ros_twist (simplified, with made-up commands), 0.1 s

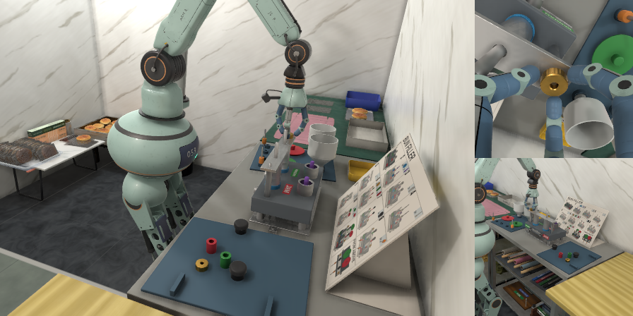R 443 16 195, 0 0 -100, -1 100 0, 34, tips 0 -25 147, 21 12 146, -22 13 147. Base. Camera 604 -993 543, -29 87 -41, 94 34 5

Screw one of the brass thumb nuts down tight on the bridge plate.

twist: {linear: {x: 0.001, y: 0.000, z: -0.009}, angular: {x: 0.00, y: 0.00, z: 2.04}}
gripper: {position: 0.034}
thumb: {thumb_x: 0.000, thumb_y: 0.000, thumb_z: 0.000}
index: {index_x: 0.000, index_y: 0.000, index_z: 0.000}
middle: {middle_x: 0.000, middle_y: 0.000, middle_z: 0.000}
cmd_vel: {linear: {x: 0.000, y: 0.000}, angular: {z: 0.00}}
